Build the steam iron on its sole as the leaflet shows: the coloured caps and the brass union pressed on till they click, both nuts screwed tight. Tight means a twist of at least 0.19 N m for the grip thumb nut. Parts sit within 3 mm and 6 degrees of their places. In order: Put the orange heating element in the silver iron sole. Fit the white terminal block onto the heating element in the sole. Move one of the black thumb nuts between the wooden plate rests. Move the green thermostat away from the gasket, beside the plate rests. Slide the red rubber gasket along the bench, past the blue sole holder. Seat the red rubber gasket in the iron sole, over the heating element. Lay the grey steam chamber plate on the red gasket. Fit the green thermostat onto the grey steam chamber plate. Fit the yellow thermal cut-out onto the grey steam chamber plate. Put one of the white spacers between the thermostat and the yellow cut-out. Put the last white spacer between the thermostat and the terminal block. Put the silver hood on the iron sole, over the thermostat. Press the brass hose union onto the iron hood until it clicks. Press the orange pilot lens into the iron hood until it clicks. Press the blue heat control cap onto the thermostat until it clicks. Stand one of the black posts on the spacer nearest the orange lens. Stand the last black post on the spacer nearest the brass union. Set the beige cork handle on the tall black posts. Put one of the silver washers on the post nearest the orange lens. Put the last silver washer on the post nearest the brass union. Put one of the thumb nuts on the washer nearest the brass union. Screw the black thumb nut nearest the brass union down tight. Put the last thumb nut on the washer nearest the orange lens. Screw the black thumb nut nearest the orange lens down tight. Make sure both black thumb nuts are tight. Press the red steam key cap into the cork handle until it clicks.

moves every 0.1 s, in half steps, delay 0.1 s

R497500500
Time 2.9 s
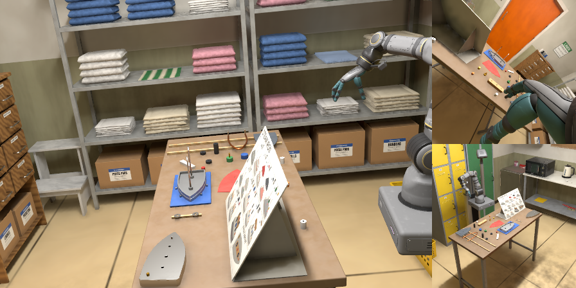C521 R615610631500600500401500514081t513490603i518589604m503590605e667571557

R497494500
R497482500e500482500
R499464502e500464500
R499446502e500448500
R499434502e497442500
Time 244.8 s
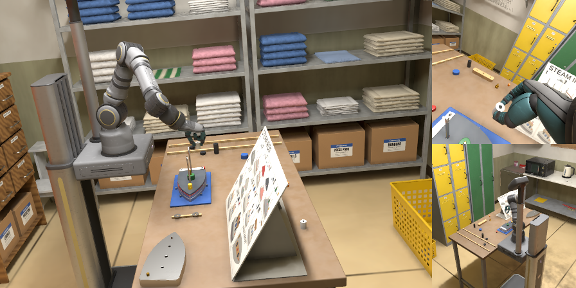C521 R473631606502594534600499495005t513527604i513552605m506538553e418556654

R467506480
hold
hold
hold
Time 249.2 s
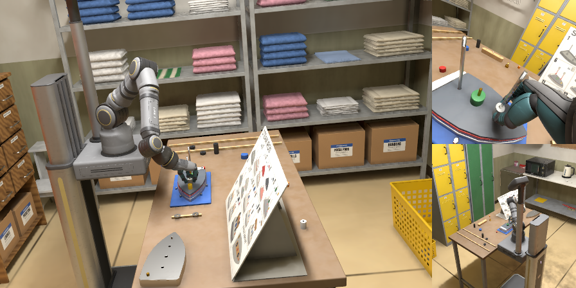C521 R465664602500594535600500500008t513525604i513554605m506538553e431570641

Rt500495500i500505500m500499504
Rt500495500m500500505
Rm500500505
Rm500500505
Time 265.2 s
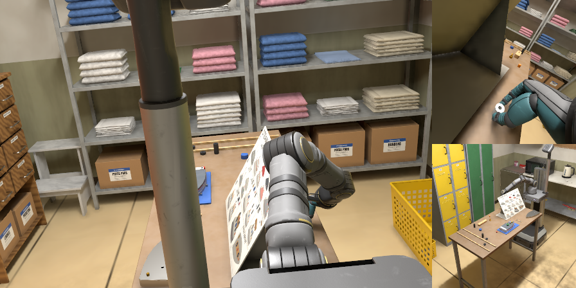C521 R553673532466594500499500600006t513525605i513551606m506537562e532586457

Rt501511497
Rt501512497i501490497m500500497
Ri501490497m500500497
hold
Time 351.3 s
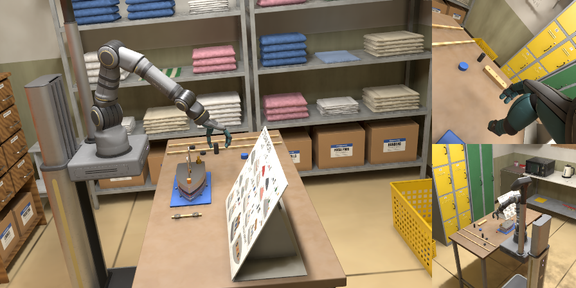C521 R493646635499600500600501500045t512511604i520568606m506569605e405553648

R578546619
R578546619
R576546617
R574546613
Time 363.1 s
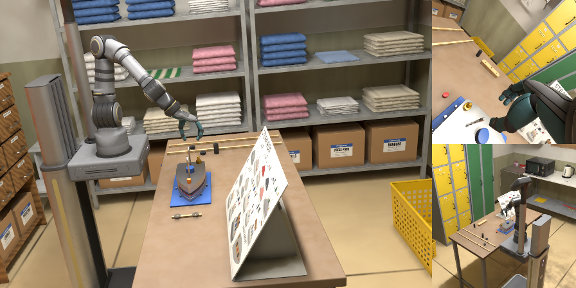C521 R469631627500600500600500495036t513516605i520564605m505564605e392549673

R541524640502512501500e491530594
R541526640501512498500e489534587
R541526640501512498500e489540587
R541526640501512498500
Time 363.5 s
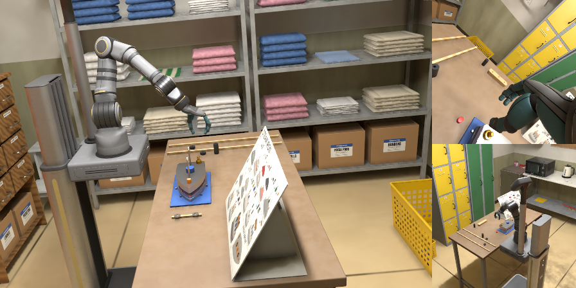C521 R476634649500600500599500488036t513515604i520564605m505564605e391554689

R541526640500512500500
R542528641500512500500
R541532640500512500500e496578591
R539540633503512500500e500582584
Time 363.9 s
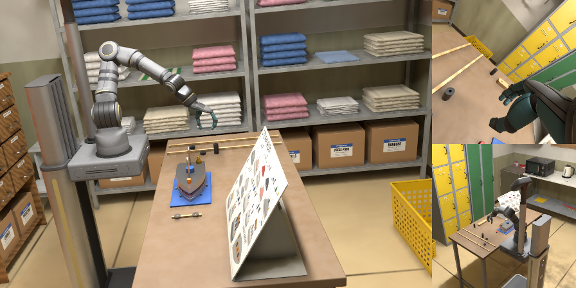C521 R482638672500600499598500481036t513515604i520564605m505564605e390563704

R531564608503510500500
R523588575503508500500
R512590539
R505576515
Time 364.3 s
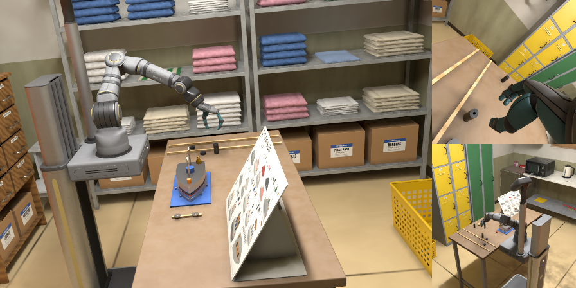C521 R487645689500600500597500476036t513515604i520564605m505564605e391575716

R502548504
hold
hold
hold
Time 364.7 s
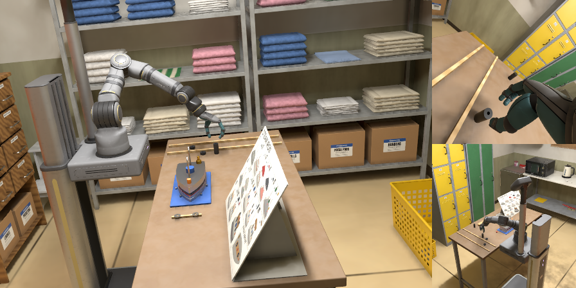C521 R488657693500600500597500475036t513515604i520564605m505564605e394577717

R500500497
hold
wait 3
R502514501
R502528504
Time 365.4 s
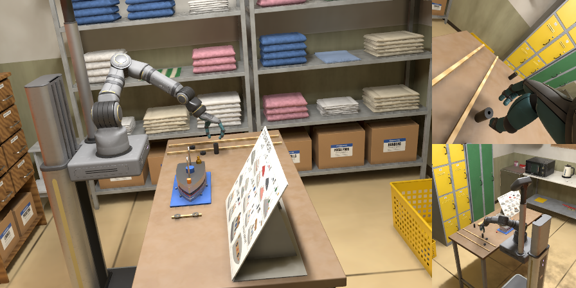C521 R488658693500600500597500475036t513515604i520564605m505564605e395576717

R502540504
R502544501
R500542500
R500536497
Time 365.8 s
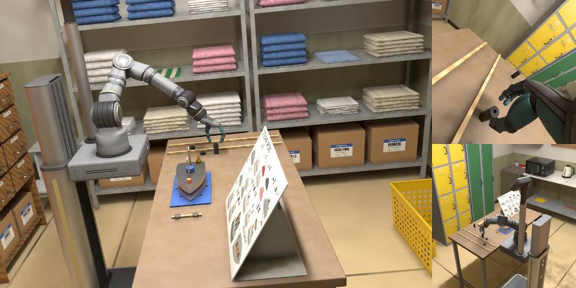C521 R488662694500600500597500475036t513515604i520564605m505564605e397577717

R500524497
hold
hold
R501502498t500502500i500497500m500497500
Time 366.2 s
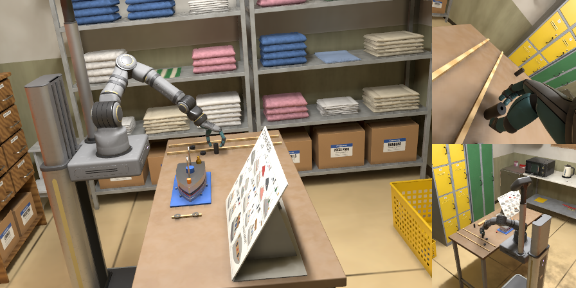C521 R488668694500600500597500475036t513515604i520564605m505564605e399578716

Rt500505500i500494500m500495500
Rm500495500
Rt500504500i500494500m500495500
Rt500504500i500494500m500495500
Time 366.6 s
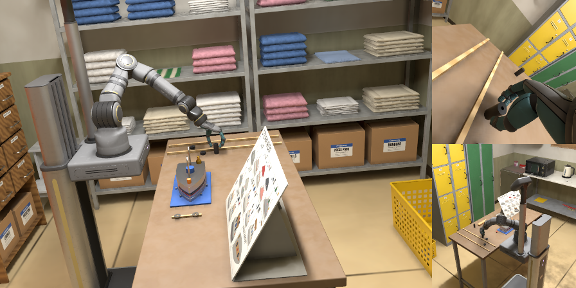C521 R488668694500600500597500475028t513519605i520559606m505560605e400578716

Rt500504500i500494500m500495500
Rt500505500i500494500m500495500
Rt500505500i499494500m500495500
Rt500499500i499499500m500495500
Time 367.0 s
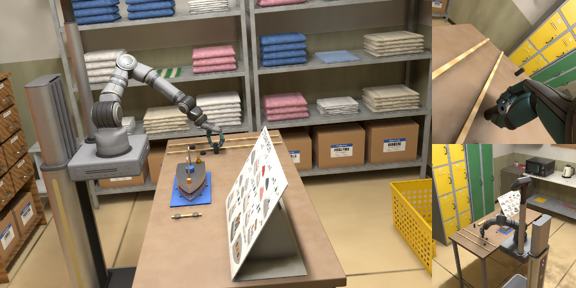C521 R488668694500600500597500475019t513522605i521553606m505554605e400578716

Rm500497500
Rt501507498i499495498m500499499
Rt501512497i499494498m500498498
Rt501511498i500495499m500499499
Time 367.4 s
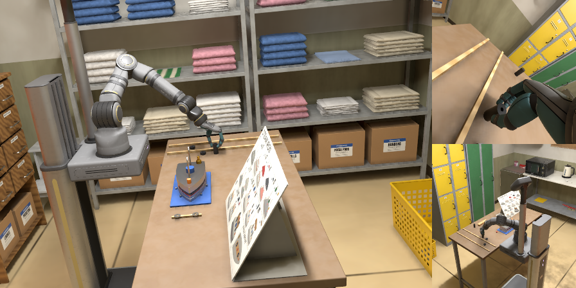C521 R488668694500600500597500475016t513522605i520551606m505551606e400578716

Ri500494499m500497499
Ri499494498
hold
hold
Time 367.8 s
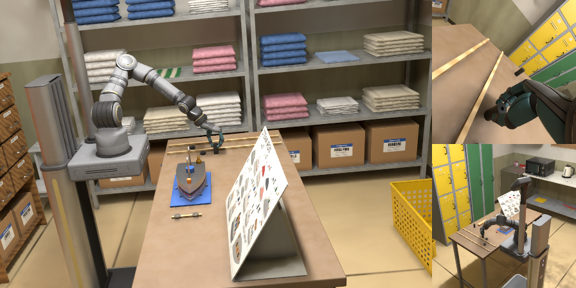C521 R488668694500600500597500475015t513524605i521551606m505551605e400578716

R501470498
R500440497t501510497
R499408489500498500500
R495394475500494500500i499494498e459470486
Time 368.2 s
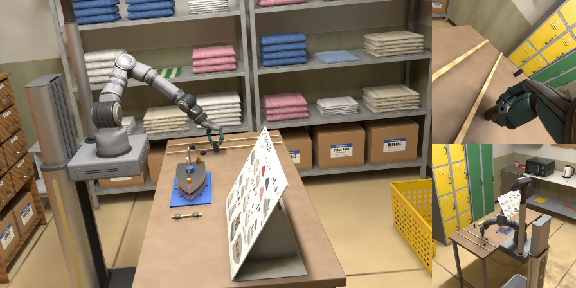C521 R488664694500600500597500475015t513524605i520551606m505551605e398577716

R487400441500490500500t501510497i499493498m500496498
R479414411500486500500t501511497
R471432383500484500500t501512497m500495498
R468446368499480502500i498493498
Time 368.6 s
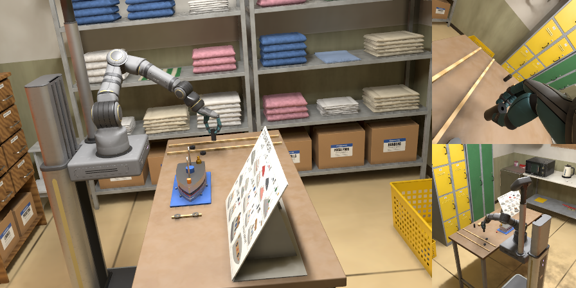C521 R487648687500600500598500479014t513524604i521551606m505551605e392570711

R466456361499480502500e502424389
R464460357499478502500e503436392
R463460358500478500500e501450401
R463458358500478500500e503462410
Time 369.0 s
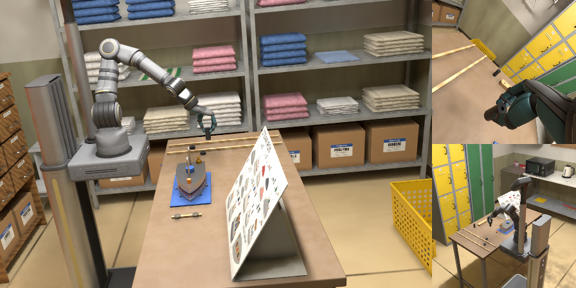C521 R482641669500600500599500489014t513524604i520551606m505551605e392556694

R465458360500478500500e505472415
R465458360499478502500e506478416
R465458360499478502500e504482409
R465456360499478502500e498484398
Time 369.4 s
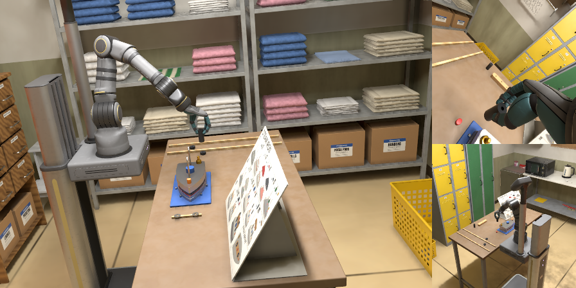C521 R476633644500600501600500503014t513524604i520551606m505551605e393551680

R465456360500478500500
R465456360500478500500
R465458362500478500500
R467462369499480502500
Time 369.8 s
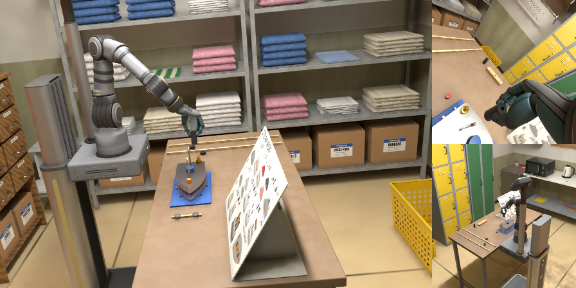C521 R470626622500600501599500515014t513524604i520551606m505551605e392549662

R473482399499484502500
R483502430
R491510464
R497508485
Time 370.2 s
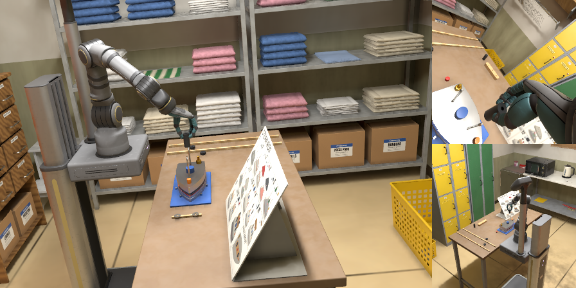C521 R466622604500600501597500525014t513524604i520551606m505551605e387551645

hold
hold
hold
hold
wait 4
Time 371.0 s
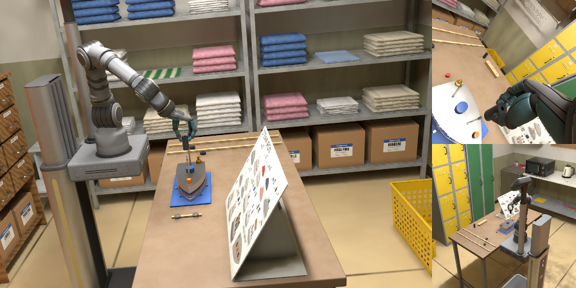C521 R465623602500600500597500525014t513524604i520551606m505551605e387551643

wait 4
R503500500
hold
hold
hold
R499516502
R497532503
R499540504
R500536503
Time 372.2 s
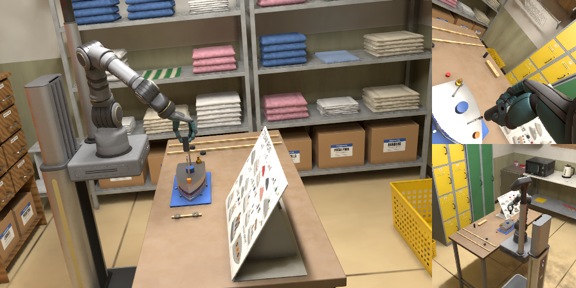C521 R465625602500600500597500525014t513524604i520551606m505551605e387552642

R502530501
R500524500
R500516500
hold
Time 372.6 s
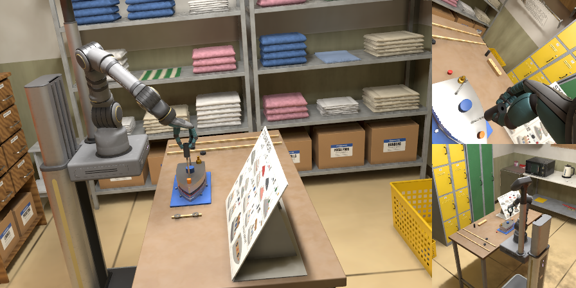C521 R465631602500600500597500525014t513524604i520551606m505551605e387553640

hold
hold
hold
R502522501e493508481
R502546501e493514468
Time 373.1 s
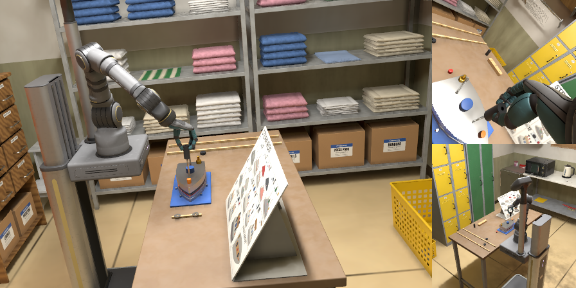C521 R465632602500600500597500525014t513524604i520551606m505551605e387553639

R502568501
R500576500
R502574501
R502568501
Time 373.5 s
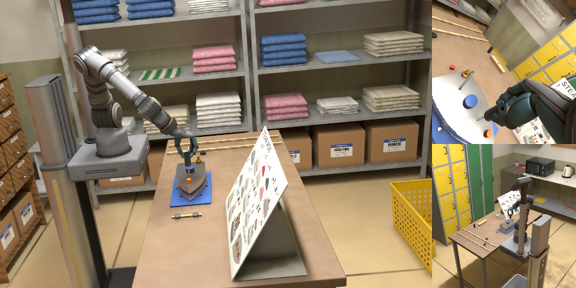C521 R465641602500600500597500525014t513524604i520551606m505551605e386555633

R502554501
R502542501t501509498i499495499m500496499
Rt500503499i500498499m500499499
Rt500499500i500501500m500501500
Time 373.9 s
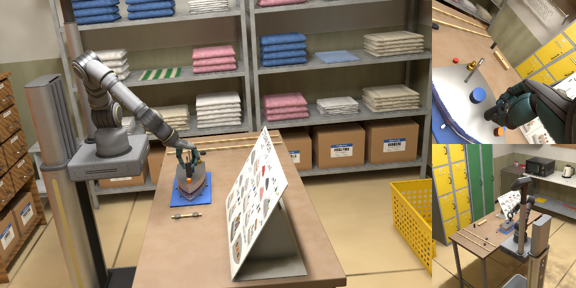C521 R465650602500600500597500525014t512524605i520551606m505551605e386559627

R502504501t500499500m500502500
Rt500499500i500502500m500502500
Rt500498500i500503500m500503500
Rt501495500i500507500m500506500
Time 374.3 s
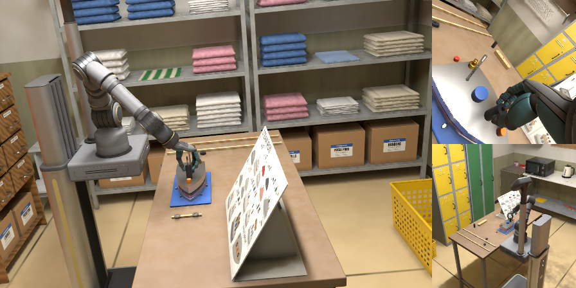C521 R465652603500600500597500525019t512522605i520553606m505553605e386560627

Rt501493500i500509500m500508500
Rt501496500
Rt500499500
hold
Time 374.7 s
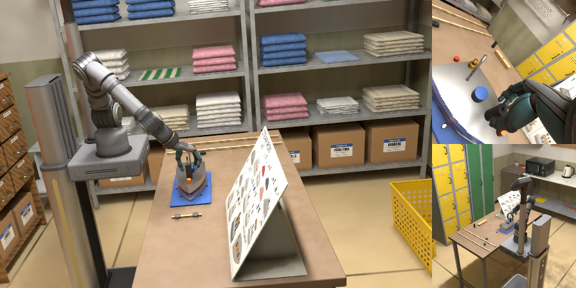C521 R465652603500600500597500525032t513516605i520561606m505561605e386560627

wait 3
R501472498
R504444501t500499500i499501500m500502500
R515422513
R532418530500502500500
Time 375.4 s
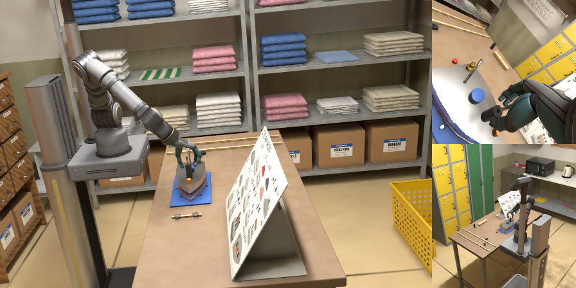C521 R465648602500600500597500525033t513516605i520562606m505562605e386558629

R558446552500504500500t500499500
R581478572500508500500
R595506586500508500500
R602518593500510500500
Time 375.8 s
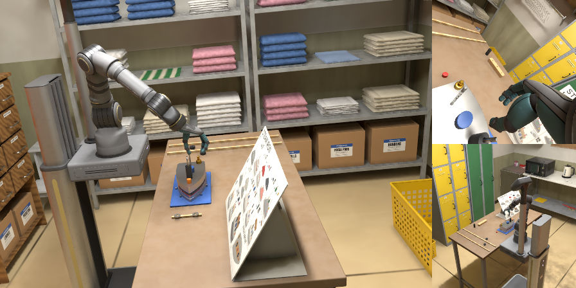C521 R474639611500600500597500523035t513515605i520563606m506563605e389554636

R603522595501510498500
R604524597501510498500
R603524595501510498500
R604524594498510499500
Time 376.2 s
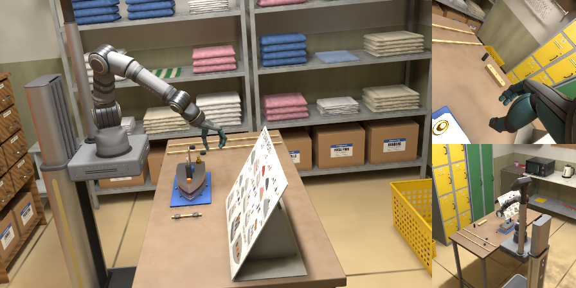C521 R490642626499600501598500517035t513515605i520563606m506563605e399556637

R605524595498510499500
R605524595498508499500
R605522595498510499500
R603524595498510499500
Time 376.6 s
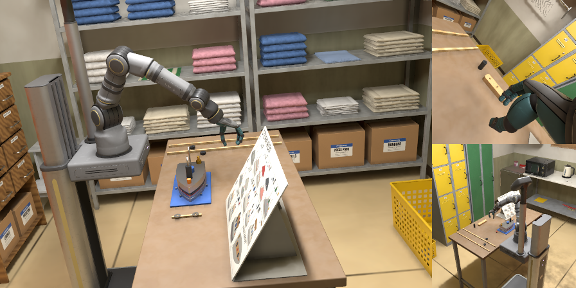C521 R507646641499600501599501513035t513515605i520563606m506563605e413559641

R603524595498510499500
R603524595498510499500
R604524594498510499500
R602524593498510499500
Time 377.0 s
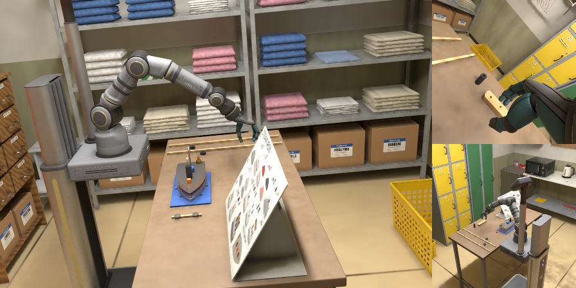C521 R521650654499600501600501508035t513515605i520563606m506563605e427565651

R599524590498508499500
R592524583500508497500
R569528564500506497500
R544532540
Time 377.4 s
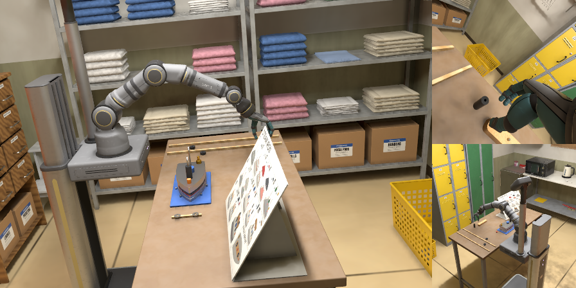C521 R539654670499600500600501502035t513515605i520563606m506563605e439577662

R521526518
hold
hold
R501500498
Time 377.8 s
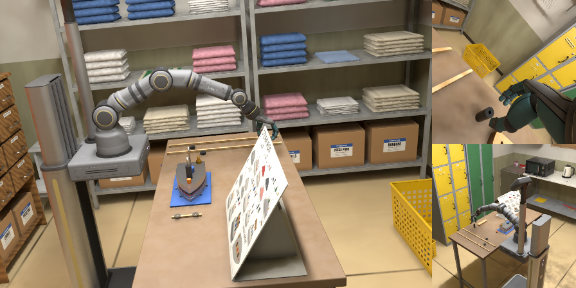C521 R543658674500600500600500501035t513515605i520563606m506563605e443584666

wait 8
R498498499
hold
hold
hold
R500520500
R502542501
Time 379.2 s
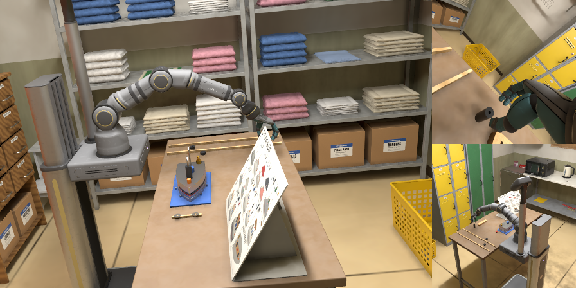C521 R543658674500600500600500501035t513515605i520563606m506563605e443584666

R500556503
R502556501
R500540500
hold
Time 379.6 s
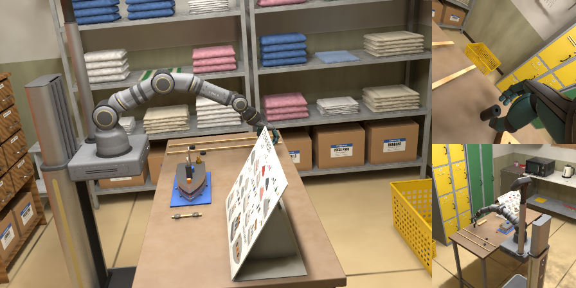C521 R543665675500600500600500501035t513515605i520563606m506563605e444588667

R498508499
Rt500504500i500495500m500497500
Rt500506500i500493500m500495500
Ri500493500m500495500
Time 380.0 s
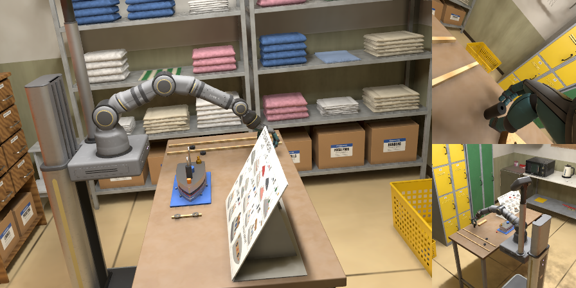C521 R543668675500600500600500501034t513516605i520562606m505563605e445589667

Rt500505500i500493500m500495500
Rt500505500i500493500m500495500
Rt500505500i500493499m500495500
Rt500500499i500497499m500495500
